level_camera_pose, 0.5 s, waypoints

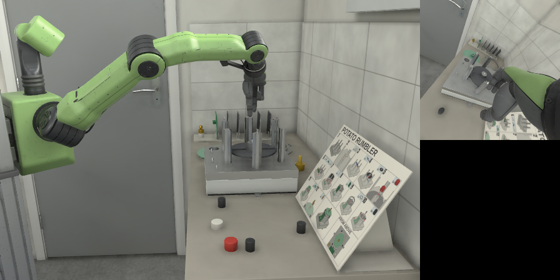R 122 263 1154, 1 100 0, 19 0 98, 51, tips 15 14 124, 24 80 125, 7 80 126, -10 41 66. Base. Camera 1360, -1 30 95, 100 2 0
R530566538501600500519500598051t500500500i500500500m500500500r500500500 B500500500

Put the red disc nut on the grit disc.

R530566539501600499519500598052m500501500 B500500443
